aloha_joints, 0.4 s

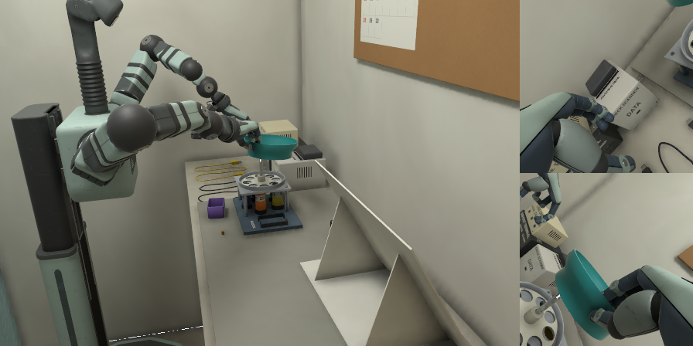R joints 144 58 51 134 22 15 -56, 468 -94 244, 39 32 -86, 66 56 50, 0, tips 12 34 103, 19 43 105, 5 42 103, -9 36 47. L joints 152 38 46 126 57 0 -10, 469 189 196, 1 1 -100, -100 0 -1, 45, tips 12 -10 105, 20 -68 105, 6 -68 105, -9 -34 55. Torso joints 711. Base. Camera 288 -1310 620, 15 93 -35, 98 -18 -5
[2.649, 0.661, 0.805, 2.197, 0.988, 0.003, -0.167, 0.56, 0.012, -0.010, 0.105, 0.020, -0.068, 0.105, 0.006, -0.068, 0.105, -0.009, -0.034, 0.055, 2.508, 1.015, 0.886, 2.347, 0.386, 0.255, -0.970, 0.00, 0.012, 0.034, 0.103, 0.019, 0.043, 0.105, 0.005, 0.042, 0.103, -0.009, 0.036, 0.047, 0.711, 0.000, 0.000, 0.000]

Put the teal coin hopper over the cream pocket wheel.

[2.649, 0.662, 0.805, 2.198, 0.988, 0.004, -0.167, 0.56, 0.012, -0.011, 0.105, 0.020, -0.068, 0.105, 0.006, -0.068, 0.105, -0.009, -0.034, 0.055, 2.359, 1.072, 0.835, 2.307, 0.198, 0.105, -1.262, 0.00, 0.016, 0.061, 0.088, 0.016, 0.028, 0.098, 0.004, 0.028, 0.093, -0.009, 0.036, 0.047, 0.711, 0.000, 0.000, 0.000]
